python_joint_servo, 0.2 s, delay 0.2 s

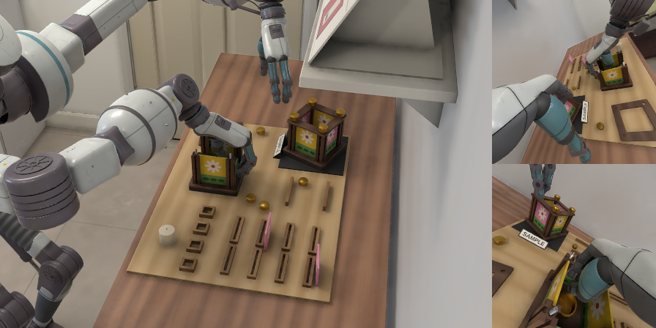R joints 140 6 -95 103 62 -76 87, 676 277 55, 6 6 -100, 96 28 7, 9, tips 21 43 152, 33 72 155, 9 73 154. L joints 24 102 24 98 125 -68 -33, 652 514 166, 0 -2 -100, -72 70 -1, 119, tips 21 14 152, 30 -130 154, 6 -130 154. Torso joints 286. Base. Camera 1351 -858 1114, -39 68 -62, 87 49 0
right.servo_j([2.443, 0.113, -1.655, 1.798, 1.079, -1.331, 1.524])
right.gripper.move(0.009)
right.move_thumb(0.021, 0.043, 0.152)
right.move_index(0.033, 0.072, 0.155)
right.move_middle(0.009, 0.073, 0.154)
left.servo_j([0.416, 1.789, 0.426, 1.704, 2.173, -1.193, -0.581])
left.gripper.move(0.119)
left.move_thumb(0.021, 0.014, 0.152)
left.move_index(0.030, -0.130, 0.154)
left.move_middle(0.006, -0.130, 0.154)
torso.move(0.286)
base.move(0.000, 0.000, 0.000)

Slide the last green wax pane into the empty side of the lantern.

right.servo_j([2.446, 0.114, -1.651, 1.797, 1.083, -1.333, 1.521])
right.gripper.move(0.013)
right.move_thumb(0.021, 0.040, 0.152)
right.move_index(0.033, 0.073, 0.155)
